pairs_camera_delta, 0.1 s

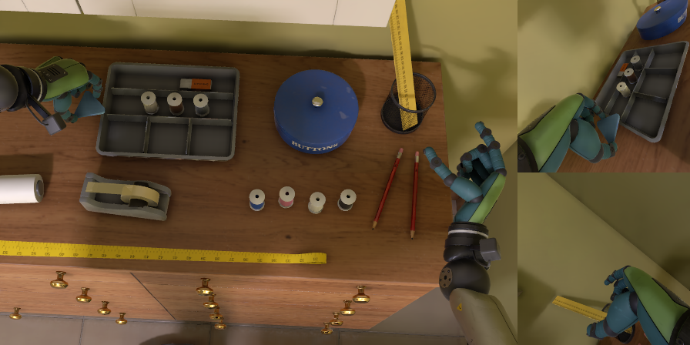R 317 -49 936, -45 -85 27, 89 -43 14, 55, tips 15 -1 125, 15 95 126, 6 44 74, -10 40 66, -21 39 60. L -321 -126 1081, 1 35 94, -61 75 -27, 32, tips 15 -14 124, 15 -77 125, 6 -45 66, -10 -42 58, -22 -41 52. Camera 1035, 1 -36 -93

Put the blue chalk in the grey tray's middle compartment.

R: position x=+0 y=+0 z=+0 grip=-1 thumb thumb_x=+0 thumb_y=+0 thumb_z=+0 index index_x=+1 index_y=-1 index_z=+0 middle middle_x=+0 middle_y=+0 middle_z=-1 ring ring_x=+0 ring_y=+0 ring_z=-1 little little_x=+0 little_y=+0 little_z=-1 | L: position x=+48 y=+13 z=-10 rotation rx=-0.5 ry=+2.1 rz=+4.0 grip=-15 thumb thumb_x=+1 thumb_y=-7 thumb_z=-1 index index_x=+0 index_y=+6 index_z=-1 middle middle_x=+0 middle_y=+0 middle_z=+0 ring ring_x=+0 ring_y=+1 ring_z=+0 little little_x=+0 little_y=+0 little_z=+0
